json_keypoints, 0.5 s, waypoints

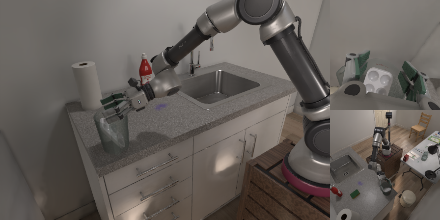R 781 -565 163, 94 -23 -26, -24 -97 1, 84. Camera 944 120 521, -45 -76 -48, -85 53 -5
{"arm": {"points": [668.3, -537.4, 194.2, 793.1, -514.6, 162.4, 768.4, -615.8, 163.5]}}

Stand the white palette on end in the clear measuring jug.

{"arm": {"points": [635.3, -529.2, 249.3, 763.2, -492.7, 216.7, 732.1, -620.9, 217.8]}}
